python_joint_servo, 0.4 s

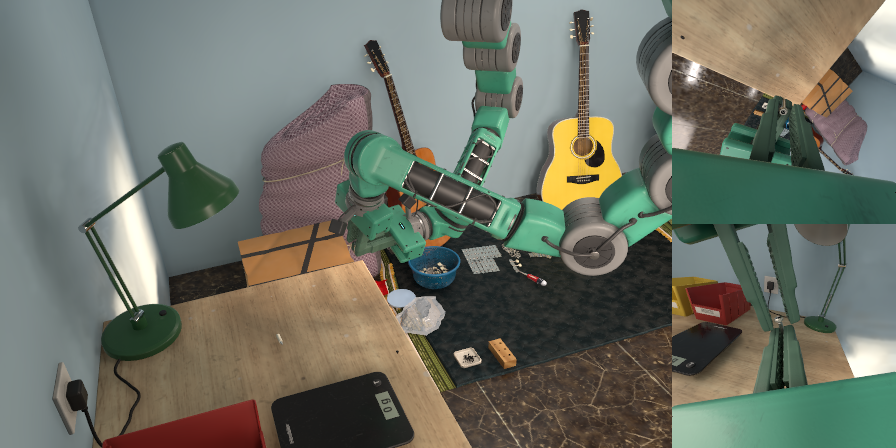R joints -36 -50 6 117 56 44 84, 357 -143 1055, 100 3 1, 2 -93 38, 3. L joints -40 -8 37 86 153 124 13, 349 -140 1067, 2 -37 -93, 20 -91 37, 16. Torso joints 460. Base. Camera 757 773 1721, -32 -79 -52, -90 43 -9
right.servo_j([-0.636, -0.867, 0.110, 2.043, 0.970, 0.775, 1.471])
right.gripper.move(0.003)
left.servo_j([-0.693, -0.133, 0.648, 1.509, 2.663, 2.172, 0.225])
left.gripper.move(0.016)
torso.move(0.460)
base.move(0.000, 0.000, 0.000)

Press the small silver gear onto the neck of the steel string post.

right.gripper.move(0.000)
left.servo_j([-0.687, -0.140, 0.663, 1.518, 2.648, 2.201, 0.207])
